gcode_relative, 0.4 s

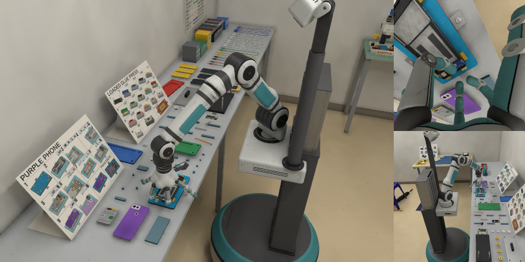R 408 445 38, 0 1 -100, 5 100 1, 28, tips 0 -22 133, 113 -37 129, 13 18 133, -13 18 133, -113 -37 129. Base. Camera 19 1341 1033, 23 -79 -57, -96 -29 1

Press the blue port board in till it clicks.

G91 G1 X0.0 Y11.2 Z-23.6 A2.7 B-0.1 C-0.1 S28.0
